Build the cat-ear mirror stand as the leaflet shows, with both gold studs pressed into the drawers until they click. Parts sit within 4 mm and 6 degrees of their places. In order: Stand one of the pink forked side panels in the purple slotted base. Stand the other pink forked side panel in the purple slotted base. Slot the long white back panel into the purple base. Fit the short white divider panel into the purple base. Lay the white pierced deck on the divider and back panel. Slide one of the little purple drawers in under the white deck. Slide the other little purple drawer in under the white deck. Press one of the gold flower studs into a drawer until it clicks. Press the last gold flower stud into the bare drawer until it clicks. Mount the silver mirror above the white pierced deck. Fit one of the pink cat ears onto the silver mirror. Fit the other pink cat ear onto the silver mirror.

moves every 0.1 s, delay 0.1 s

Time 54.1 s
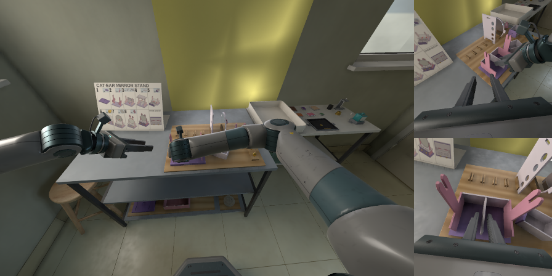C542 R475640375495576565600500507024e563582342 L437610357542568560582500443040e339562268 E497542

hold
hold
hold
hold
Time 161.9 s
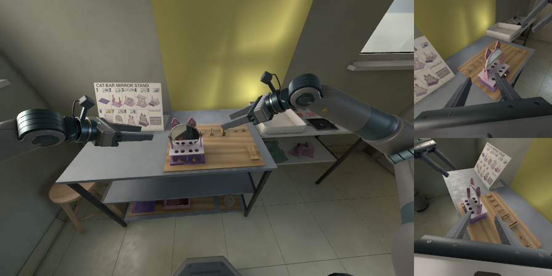C542 R521585367434564539551500586070e639570309 L439592359551559563578499437070e337562265 E497542

hold
hold
hold
hold
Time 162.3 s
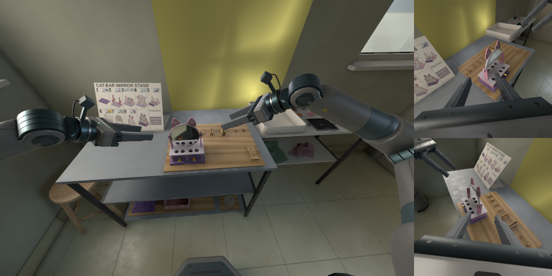C542 R521585367434564539551500586070e639570309 L439592359551559563578499437070e337562265 E497542

done
